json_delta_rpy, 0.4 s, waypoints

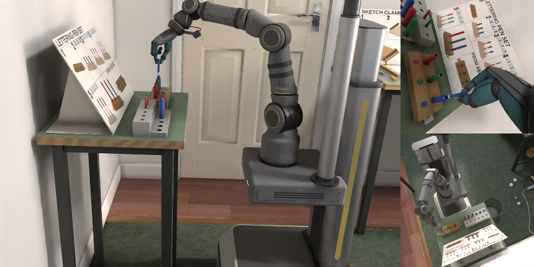R 492 -144 134, 16 -15 -98, 87 49 7, 0, tips 13 31 105, 14 47 106, 6 36 56. Base. Camera 371 1404 472, -2 -93 -37, -100 1 4

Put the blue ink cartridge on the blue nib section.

{"arm": {"position": {"x": 0.4, "y": 0.0, "z": -8.2}, "rotation": {"roll": -0.7, "pitch": 1.4, "yaw": 0.0}, "thumb": {"thumb_x": 0.7, "thumb_y": 5.2, "thumb_z": -1.5}, "index": {"index_x": 0.9, "index_y": -5.7, "index_z": -1.8}, "middle": {"middle_x": 0.0, "middle_y": 0.0, "middle_z": -0.2}}}
